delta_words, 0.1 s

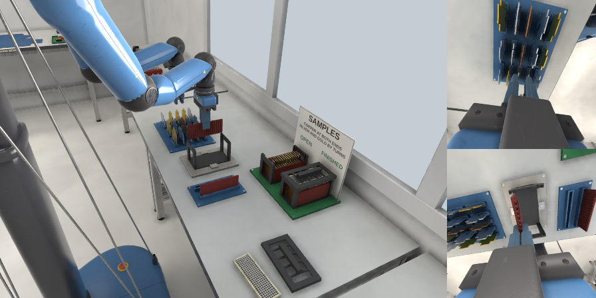R -57 526 975, 0 100 -1, 42 -1 -91, 6. L -182 531 1201, 0 100 0, -91 0 -42, 16. Base. Camera 1478, 1 54 84, 100 -2 0

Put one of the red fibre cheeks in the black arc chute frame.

R left 2 down 4 away 7 tipaway 0 close 6 L right 0 B500500500
